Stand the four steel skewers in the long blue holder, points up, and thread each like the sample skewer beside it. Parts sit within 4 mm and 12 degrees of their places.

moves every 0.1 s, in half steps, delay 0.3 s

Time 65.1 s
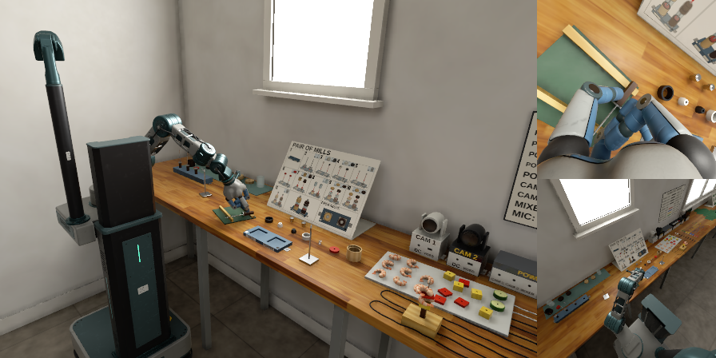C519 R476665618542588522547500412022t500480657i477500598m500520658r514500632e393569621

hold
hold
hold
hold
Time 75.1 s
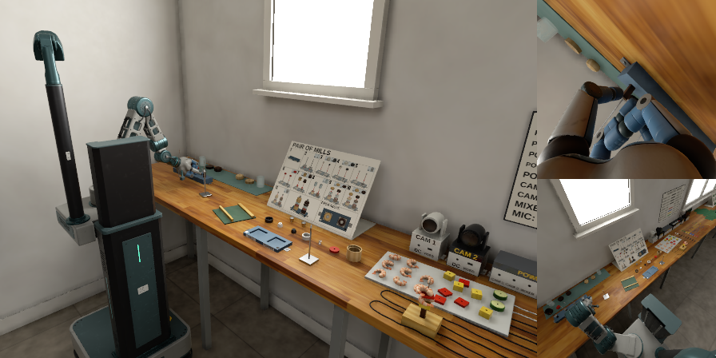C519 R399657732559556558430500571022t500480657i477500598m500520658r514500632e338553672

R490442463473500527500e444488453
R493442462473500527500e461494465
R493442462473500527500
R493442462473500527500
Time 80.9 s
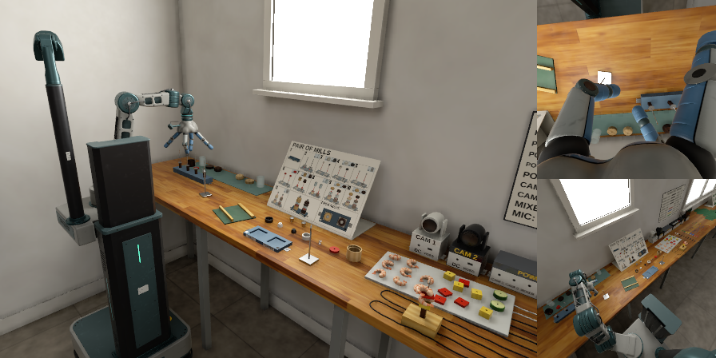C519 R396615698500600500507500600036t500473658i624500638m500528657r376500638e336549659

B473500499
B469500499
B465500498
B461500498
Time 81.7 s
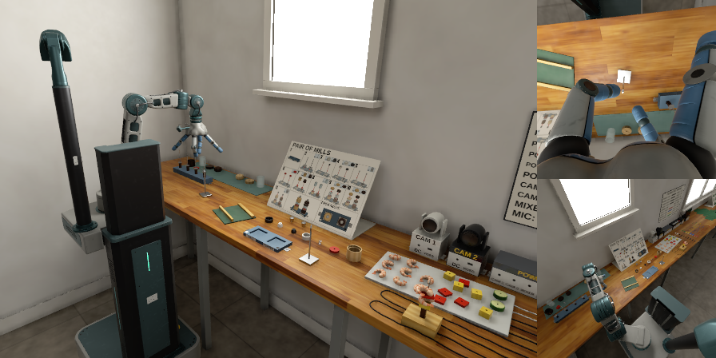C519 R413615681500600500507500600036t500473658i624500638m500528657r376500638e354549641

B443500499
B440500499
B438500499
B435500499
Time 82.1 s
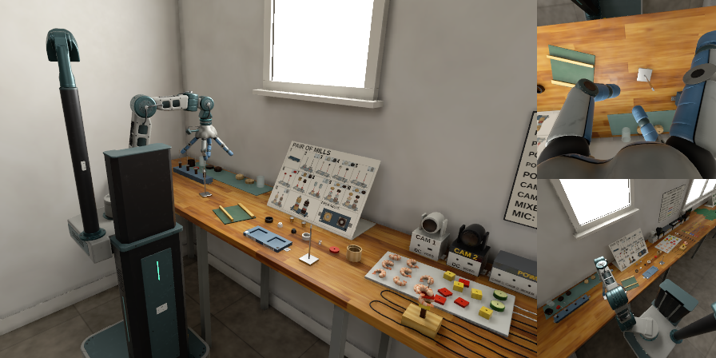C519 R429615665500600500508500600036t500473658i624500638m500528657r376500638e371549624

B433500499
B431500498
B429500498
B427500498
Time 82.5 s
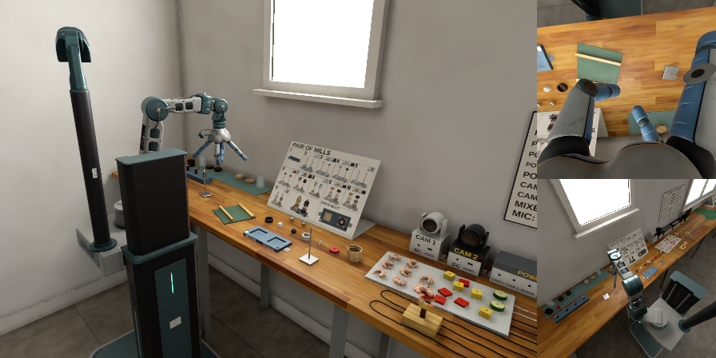C519 R452615642500600500508500600036t500473658i624500638m500528657r376500638e391549604

B426500499
B426500499
B425500499
B425500498
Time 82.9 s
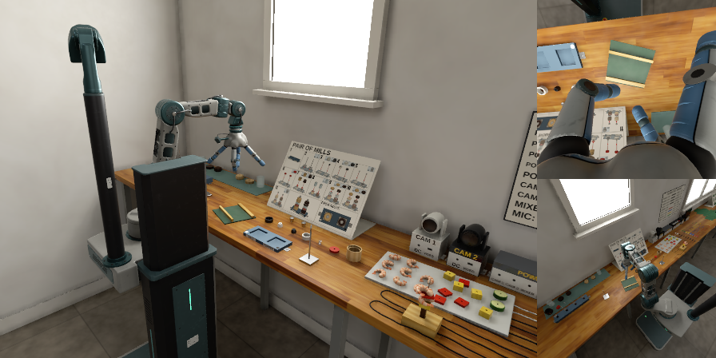C519 R474615619500600500509500600036t500473658i624500638m500528657r376500638e413549581

B425500498
B425500498
B425500499
B426500499
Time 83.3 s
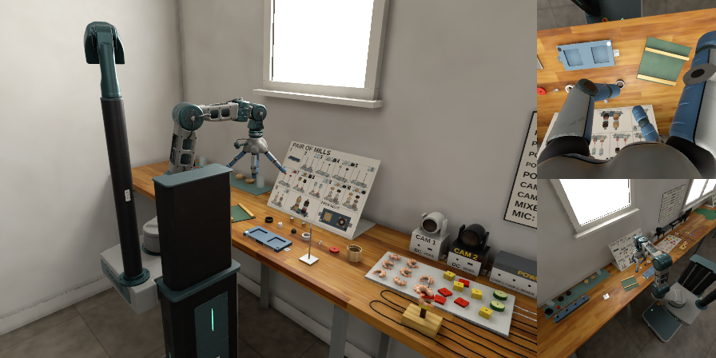C519 R497615595500600500509500600036t500473658i624500638m500528657r376500638e436549558

B428500499
B429500498
B430500498
B432500499
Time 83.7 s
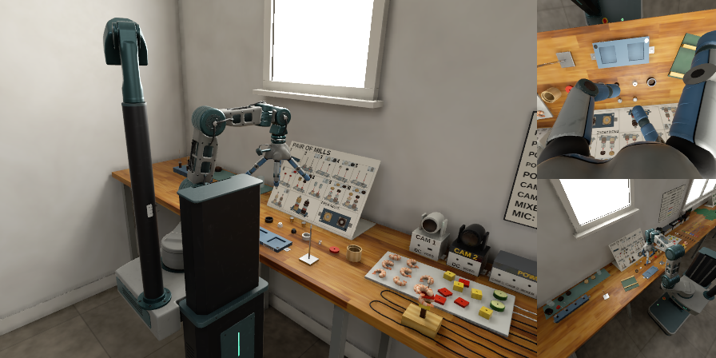C519 R520615572500600500509500600036t500473658i624500638m500528657r376500638e458549534

B434500499
B437500499
B440500499
B442500499
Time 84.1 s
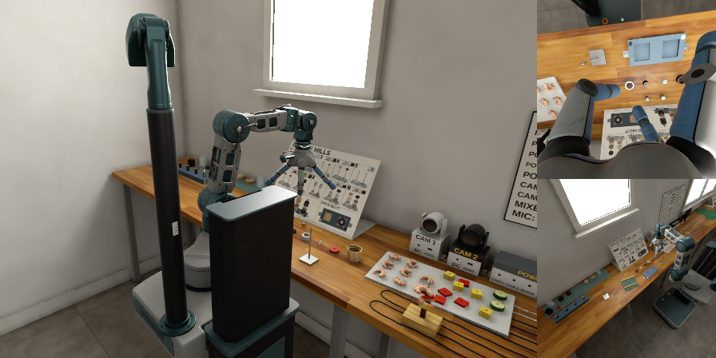C519 R538615553500600500510500600036t500473658i624500638m500528657r376500638e479549513

B445501499
B449501499
B452500500
B456500502
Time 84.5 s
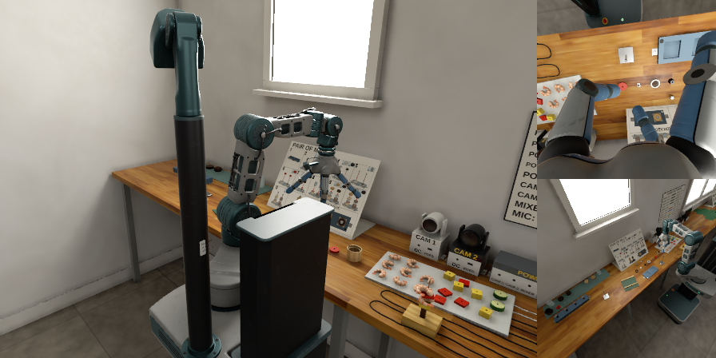C519 R557615533500600500510500600036t500473658i624500638m500528657r376500638e497549494

B460500500
B464500499
B467500499
B472500499
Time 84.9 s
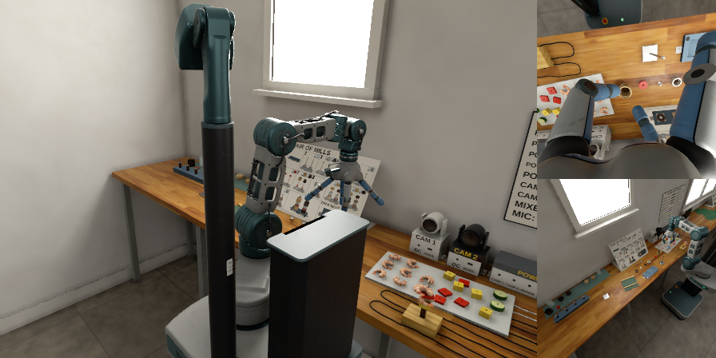C519 R571615518500600500510500599036t500473658i624500638m500528657r376500638e510549480

B476500500
B481500500
B485500500
B490500500
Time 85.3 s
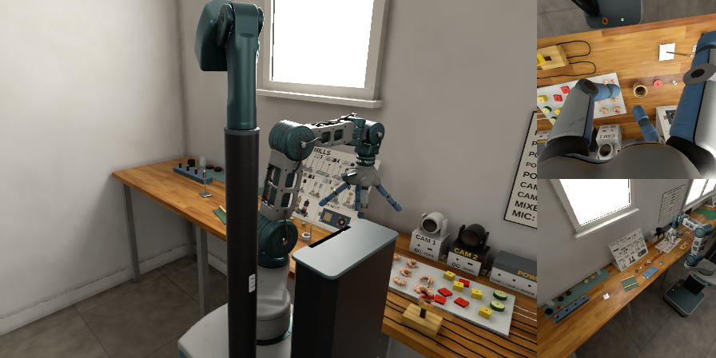C519 R581615507500600500510500599036t500473658i624500638m500528657r376500638e519549471

B495500500
hold
hold
hold
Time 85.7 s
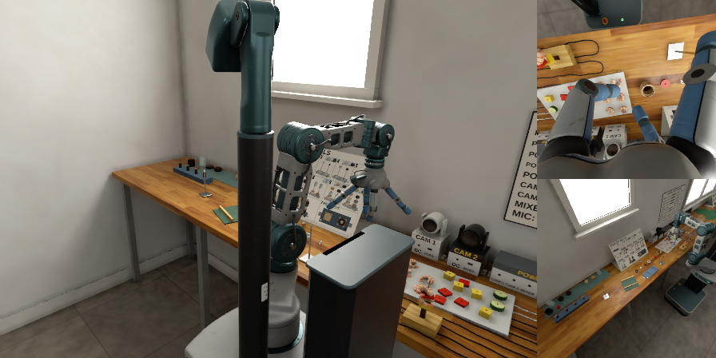C519 R585615504500600500511500599036t500473658i624500638m500528657r376500638e522549467

hold
R515512505500506500500
R532526512500514500500
R553544519500522500500
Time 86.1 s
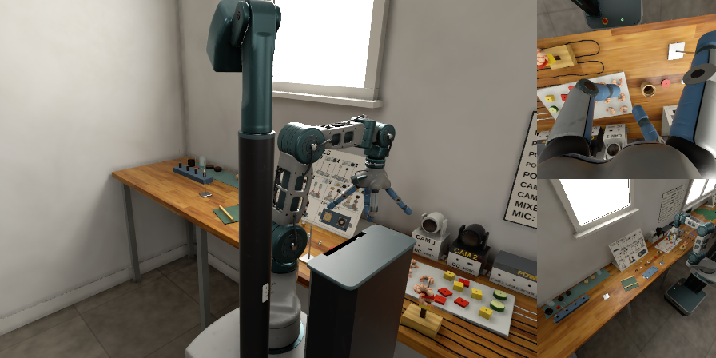C519 R585615504500600500511500599036t500473658i624500638m500528657r376500638e522549467

R566554525500528500500
R571562527500532500500
R573562527501532498500
R568556523503530499500
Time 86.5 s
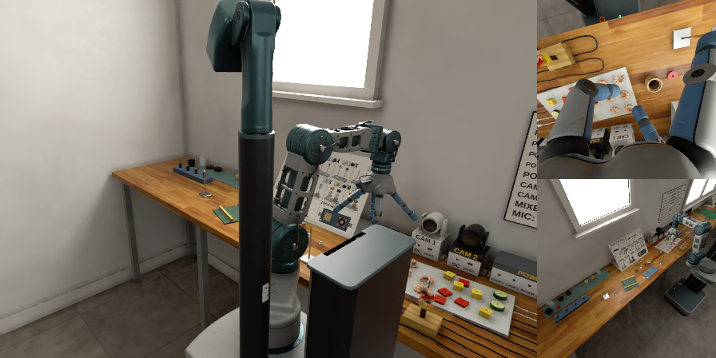C519 R596624508499600499527501596036t500473658i624500638m500528657r376500638e532552472

R559548520503526499500
R548538515503520499500
R536530513501516498500
R524520510501512498500
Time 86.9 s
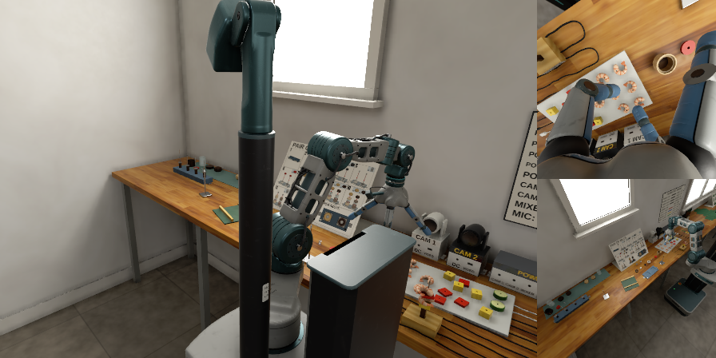C519 R608634513499600499545501589036t500473658i624500638m500528657r376500638e546558477

R517514507
R508506502501502498500
hold
hold
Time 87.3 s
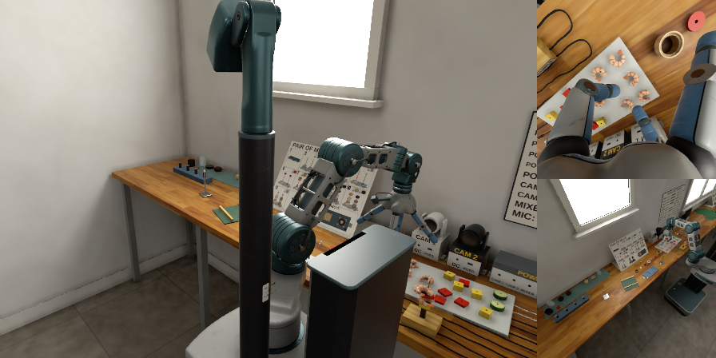C519 R614639515499600500552501585036t500473658i624500638m500528657r376500638e552562480

R500500500
hold
B496500501
B485500504
B471500508
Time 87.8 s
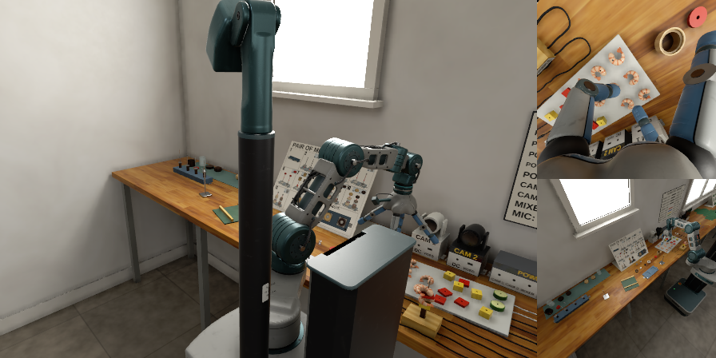C519 R614640515500600500553500585036t500473658i624500638m500528657r376500638e552562480

B458500513
B448499516
B443499518
B443499516
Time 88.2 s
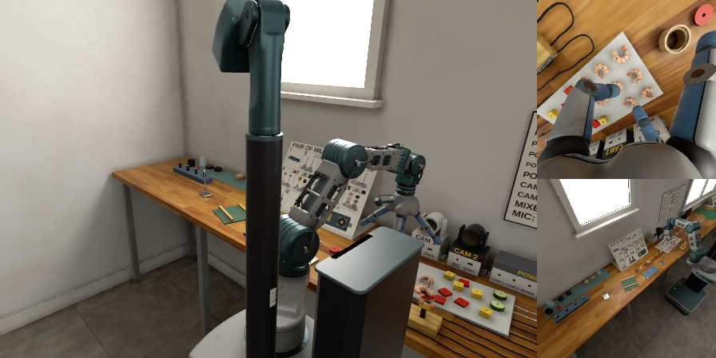C519 R618640510500600500551500586036t500473658i624500638m500528657r376500638e558562472

B448499514
B456499513
B469500509
B484500503
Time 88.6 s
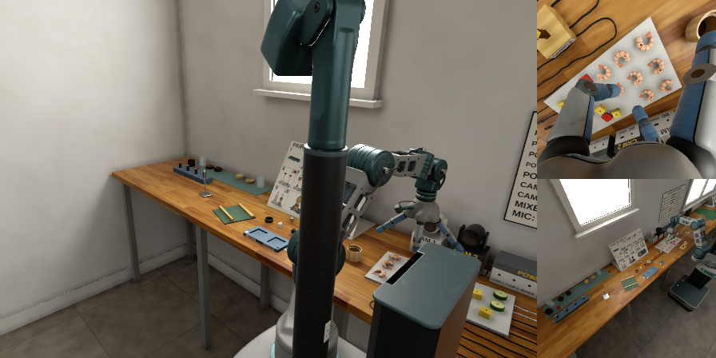C519 R630640498500600500547500588036t500473658i624500638m500528657r376500638e572562457

hold
hold
hold
hold
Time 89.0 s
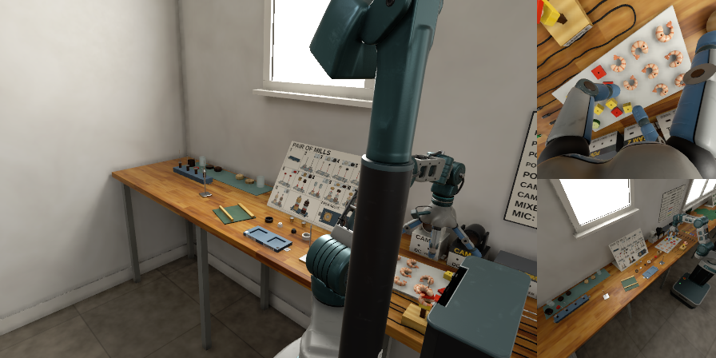C519 R636640492500600500545500589036t500473658i624500638m500528657r376500638e577562452

R513510504500506500500
R526522510500514500500
R545536516500522500500
R556546522500528500500
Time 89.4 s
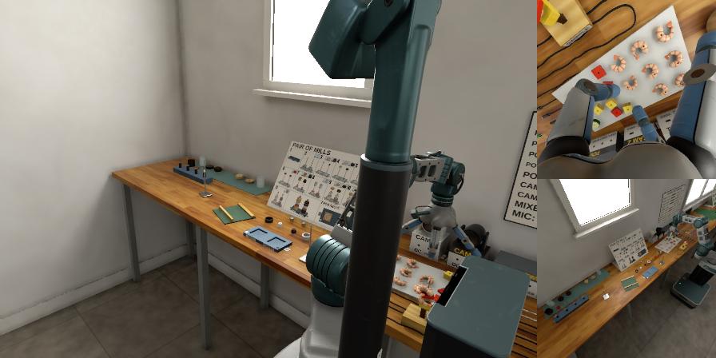C519 R636640493500600500546500589036t500473658i624500638m500528657r376500638e578563452

R562550524500532500500
R564550524503532499500
R559546520503530499500
R551540518503526499500
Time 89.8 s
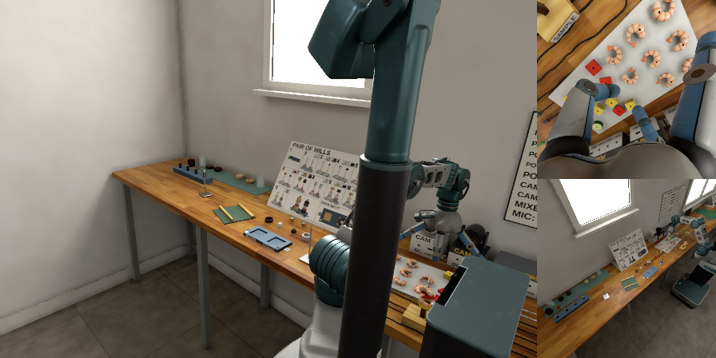C519 R645648496500600499560501580036t500473658i624500638m500528657r376500638e589571457

R539532514501520498500
R530524511501516498500
R520516508502510501500
R515512505502506501500
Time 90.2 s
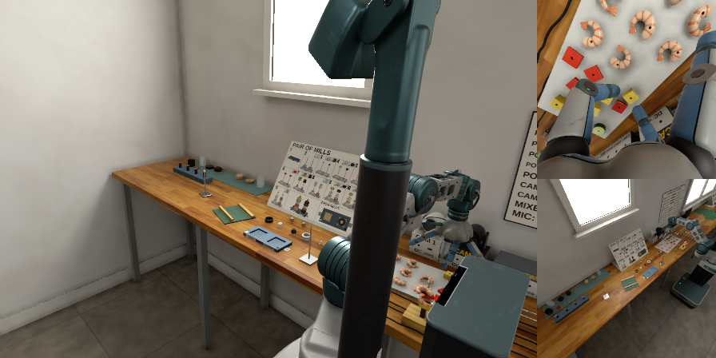C519 R657657500500600500575501566036t500473658i624500638m500528657r376500638e599582460

hold
R501502503501502498500
hold
hold
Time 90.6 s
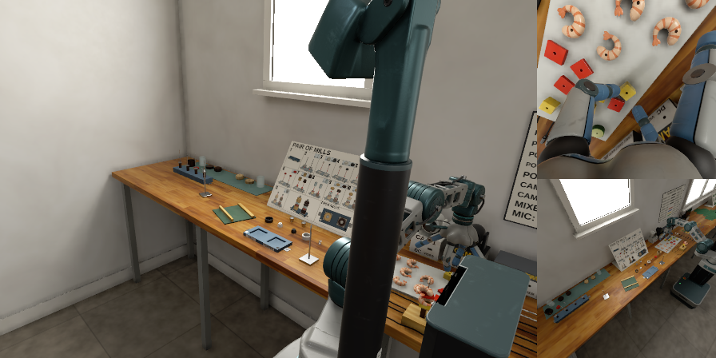C519 R661660502499600500579501561036t500473658i624500638m500528657r376500638e603586460

hold
hold
R498516499
R499534497500502500500
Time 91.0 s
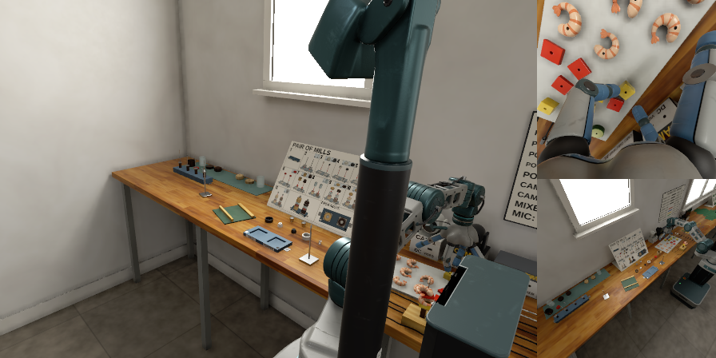C519 R661660502500600500580500560036t500473658i624500638m500528657r376500638e603586460

R499540497
R501536498500502500500
R498528499500502500500
R498520499
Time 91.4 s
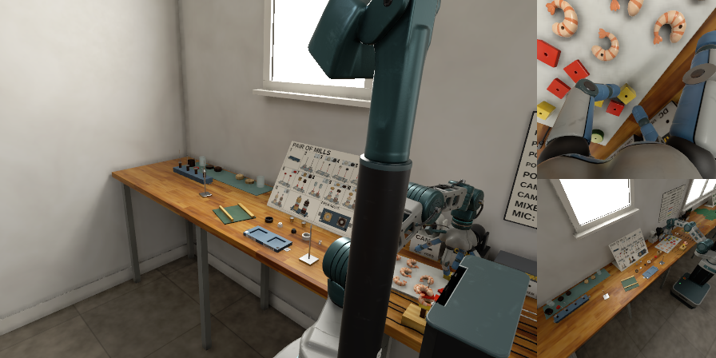C519 R661666502500600500580500560036t500473658i624500638m500528657r376500638e603588461

hold
R500502500
R500502500
Rt500499500
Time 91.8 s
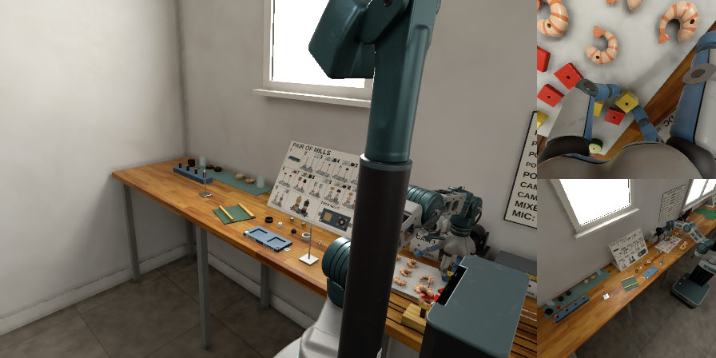C519 R661670502500600500581500559036t500472657i624500638m500528657r376500638e603589461

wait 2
Rt500505500m500495500
hold
Rt500505500m500495500
Rt500505500m500495500
Rt500505500m500495500
Rt500502499i499500501m500497499
Rt500503498i494500505m500494497r503500503
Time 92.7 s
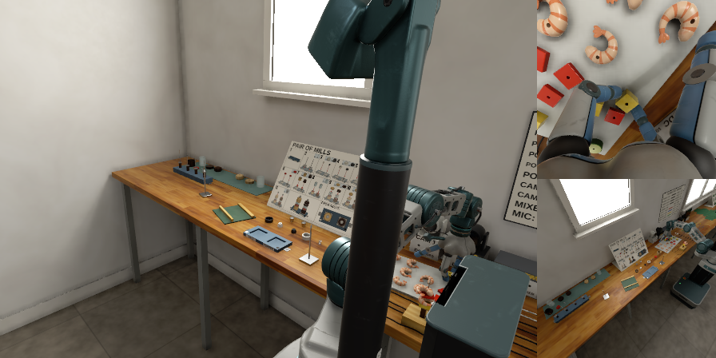C519 R661670502500600500581500559027t500477657i624500638m500523657r376500638e603589461

Ri493500506r506500505
Rt500505498i493500506m500492497r507500506
Ri493500505r506500505
Ri493500505r507500505
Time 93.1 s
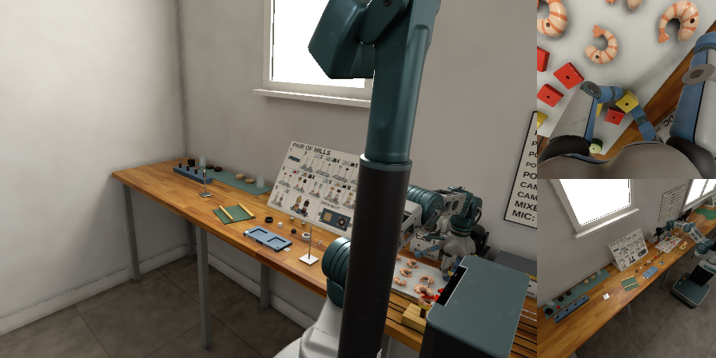C519 R661670502500600500581500559024t500479657i619500642m500522657r380500642e603589461

Ri493500505
Ri494500504r504500503
R500498500i495500503r505500503
R500482500
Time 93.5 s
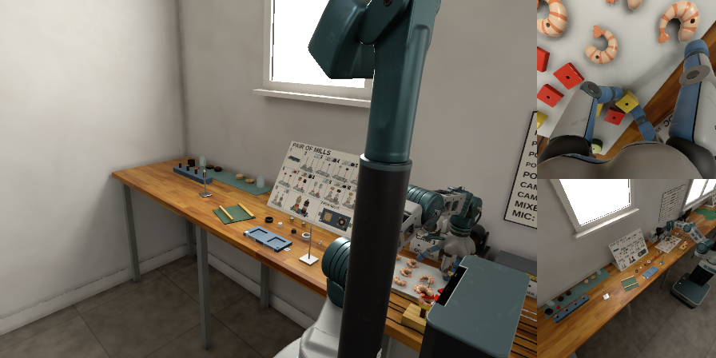C519 R661670502500600500581500559024t500479657i612500647m500521657r387500647e603589461

R498460499
R492430498500502500500r503500502
R483412495500504500500
R472404489500506500500
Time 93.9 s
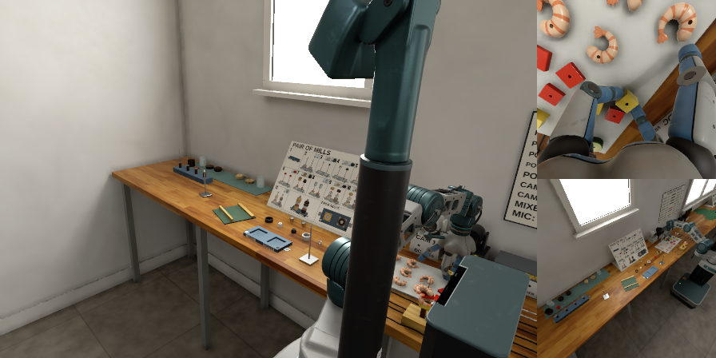C519 R660664501500600500581500559024t500479657i607500650m500521657r392500650e603587461

R461404484500510500500
R454406479499512502500
R448408479499512502500
R448412479499512502500
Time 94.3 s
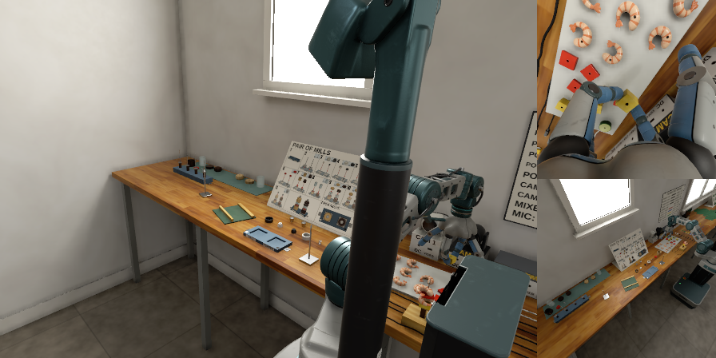C519 R654645499501600501584499554024t500479657i607500650m500521657r393500651e596577458

R450414480499510502500
R455422482497510501500
R461434484497510501500
R466448487e469490499
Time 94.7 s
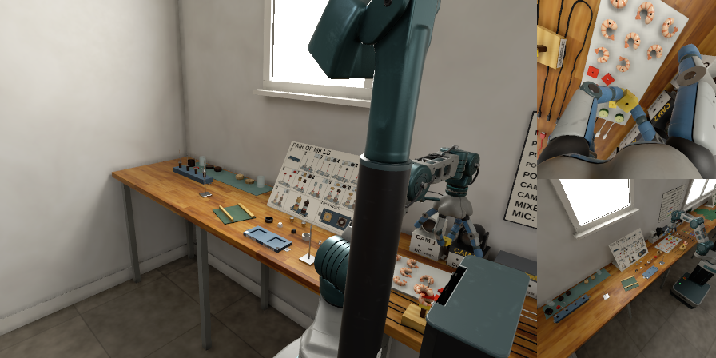C519 R644626495500600501588499548024t500479657i607500650m500521658r394500651e586566453

R476458490499506502500e476498503
R483472495e484500503
R489484496e492498498
R495492496e497498495
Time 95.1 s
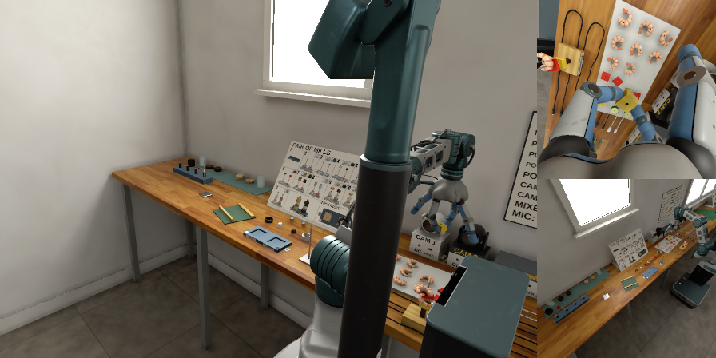C519 R637616493500600500590500543024t500479657i607500650m500521658r394500651e579563452

Re501500498
R500500500500502500500
hold
hold
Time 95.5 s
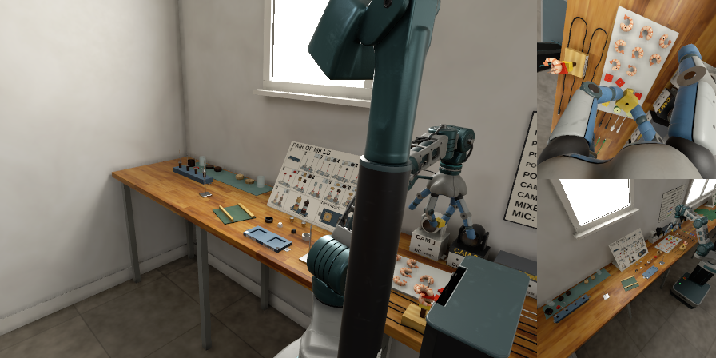C519 R637614492500600500590500543024t500479657i607500650m500521658r394500651e578562452

hold
B503500500
B507500500
B511500499
B515500499
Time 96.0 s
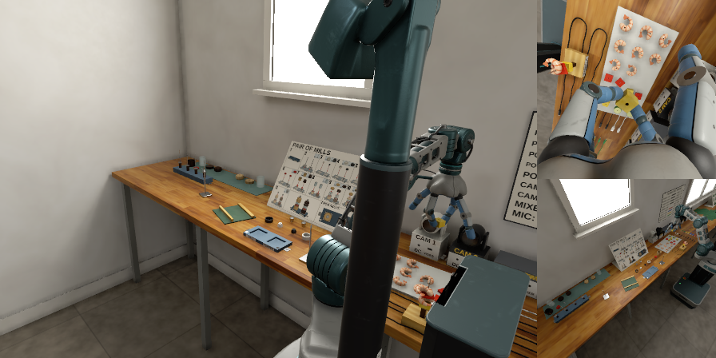C519 R637615492500600500591500542024t500479657i607500650m500521658r394500651e578562453

B519500499
B522500499
B525500499
B529500499
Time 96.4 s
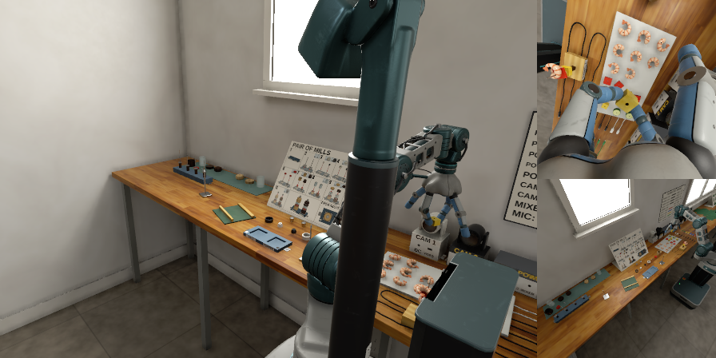C519 R633615496500600500591500542024t500479657i607500650m500521658r394500651e573562457

B533500499
B536500498
B539500498
B543500498
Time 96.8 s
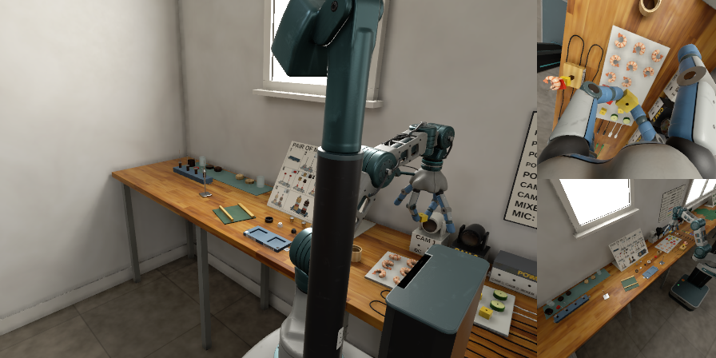C519 R623615505500600500591500542024t500479657i607500650m500521658r394500651e564562465

B546500499
B549500499
B552500499
B554500498
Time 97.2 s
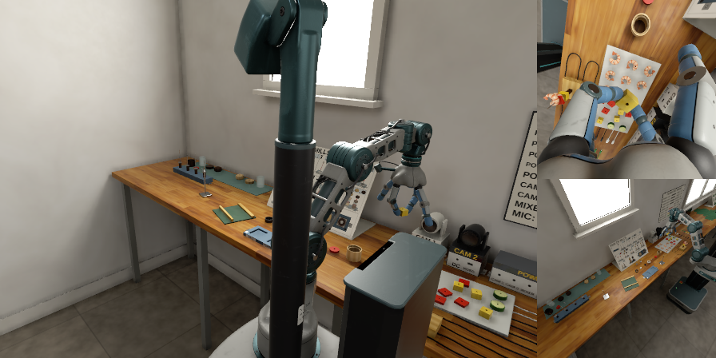C519 R612615515500600500591500541024t500479657i607500650m500521658r394500651e551562477

B556500498
B559500498
B562500498
B564500498
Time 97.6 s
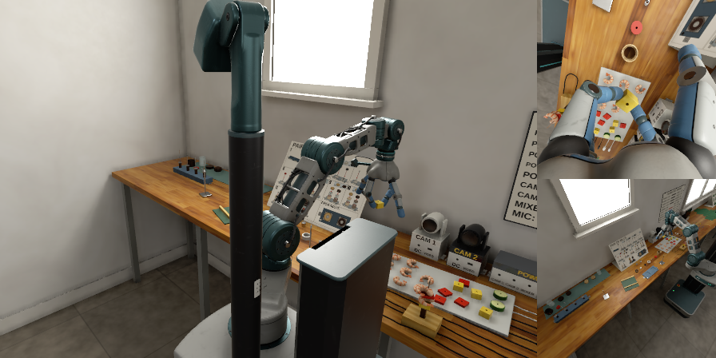C519 R595615530500600500591500541024t500479657i607500650m500521658r394500651e534562493

B566500498
B568500498
B569500498
B571500498
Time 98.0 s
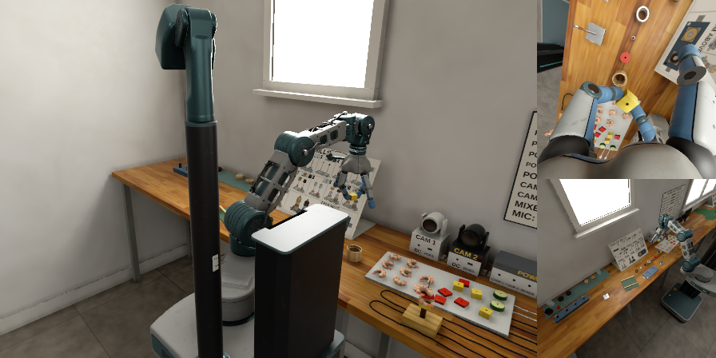C519 R575615548500600500591500541024t500479657i607500650m500521658r394500651e514562511

B572500498
B573500498
B574500498
B575500498
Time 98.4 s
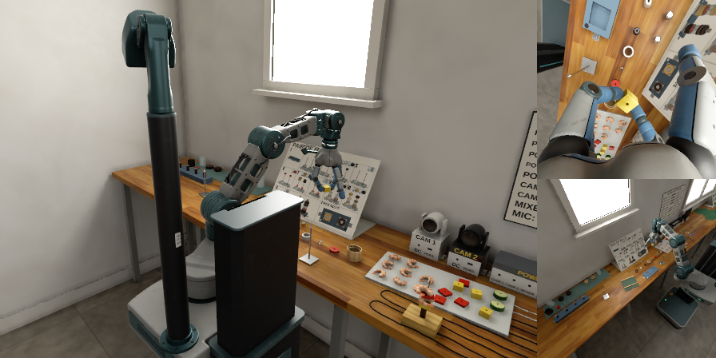C519 R554615568500600500592500540024t500479657i607500650m500521658r394500651e492562532

B576500498
B576499498
B576499497
B576500499
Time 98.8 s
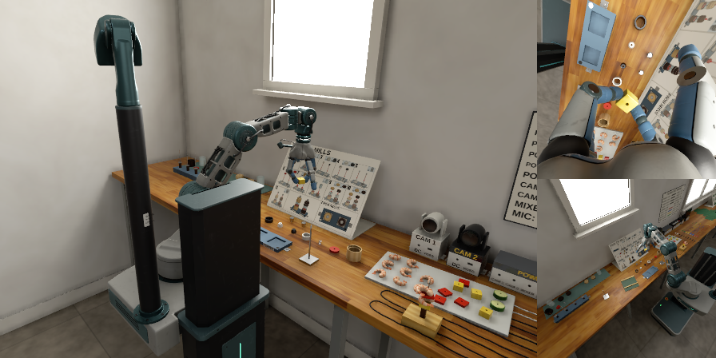C519 R528615593500600500592500540024t500479657i607500650m500521658r394500651e468562554

B576500500
B576500499
B576500498
B575500498
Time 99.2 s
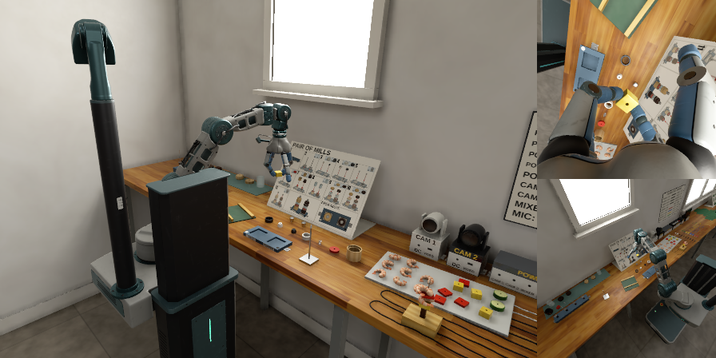C519 R507615612500600500592500539024t500479657i607500650m500521658r394500651e444562577

B573500497
B572499497
B571499498
B570500500
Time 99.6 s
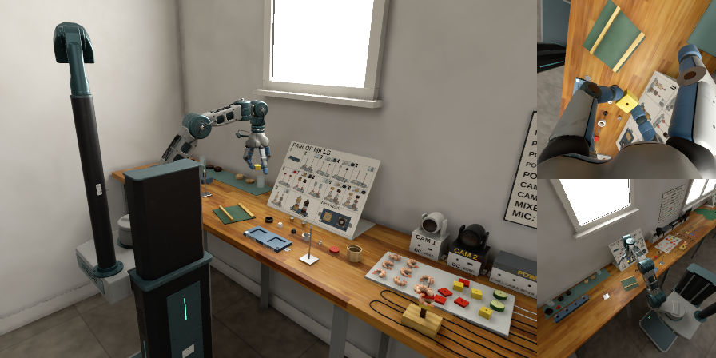C519 R481615638500600500592500538024t500479657i607500650m500521658r394500651e421562600

B568500501
Rt500504499m500491496 B567500499
B565500498
B562500498
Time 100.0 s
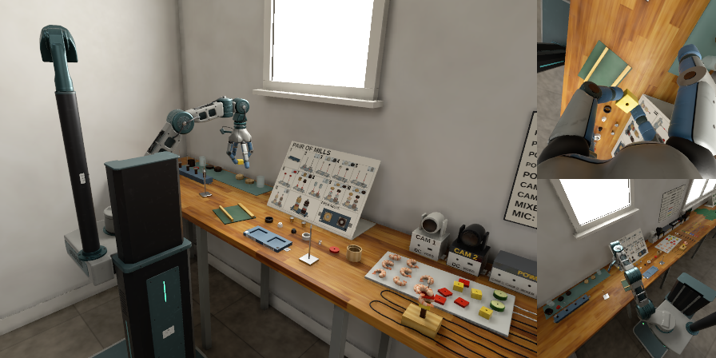C519 R460615659500600500592500538024t500479657i607500650m500521658r394500651e400562621

B560500498
B558500498
B555500498
B552500498
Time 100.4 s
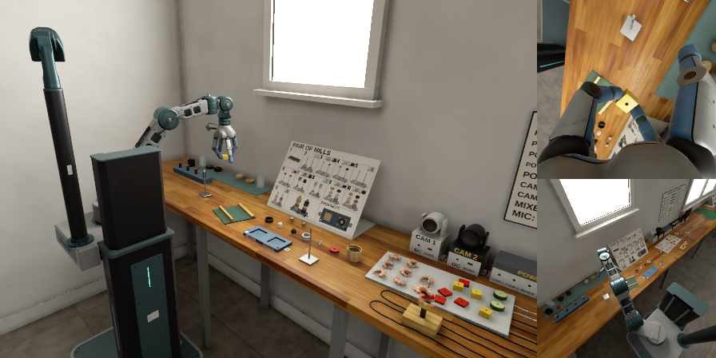C519 R441615677500600500593500537024t500478658i607500650m500521657r394500651e381562640

B549500498
B546500499
Rm500493497 B544500499
B541500499
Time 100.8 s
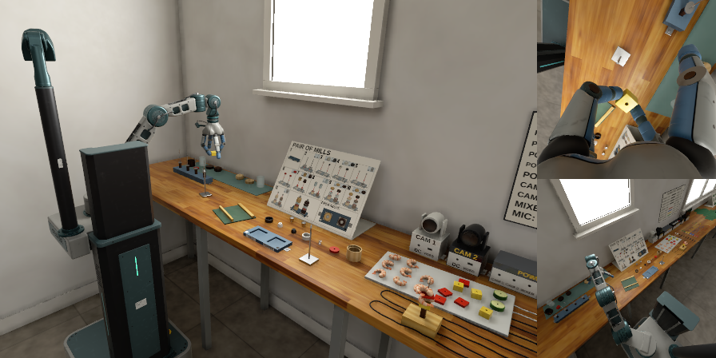C519 R427615691500600500593500537024t500478658i607500650m500521657r394500651e365562656

B537500499
B533500499
B530500499
B527500499
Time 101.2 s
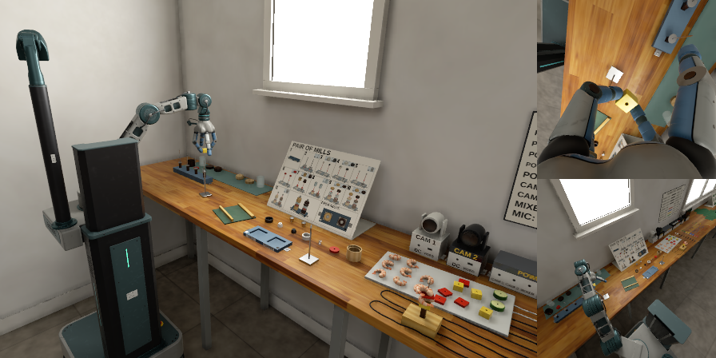C519 R414615704500600500593500537024t500478658i607500650m500521657r394500651e352562669

B523500500
B520500500
B516500500
B512500500
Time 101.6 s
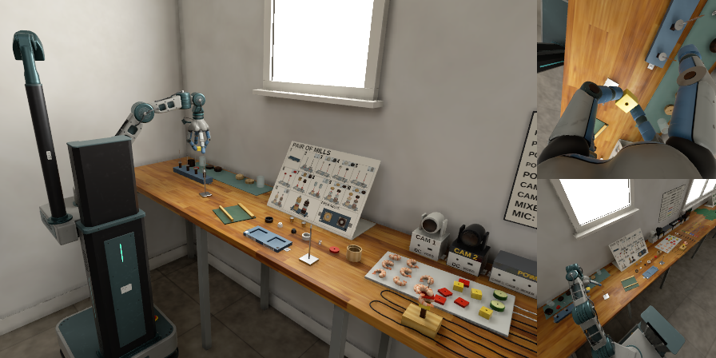C519 R405615714500600500593500537024t500478658i607500650m500521657r394500651e344562677

B508500500
B505500500
hold
hold
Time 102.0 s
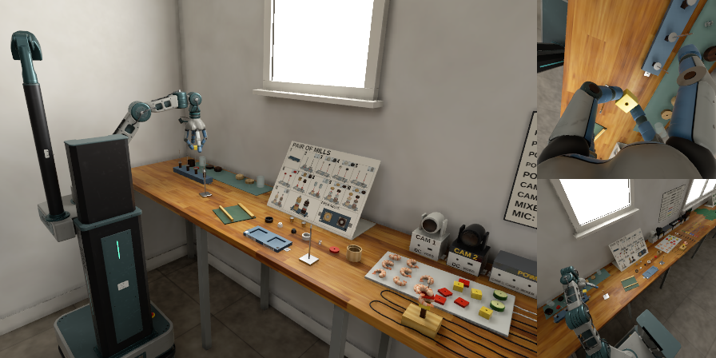C519 R401615717500600500593500536024t500478658i607500650m500521657r394500651e340562681

hold
R500510513500504500500
R499522529500508500500
R502536547500512500500e511510518
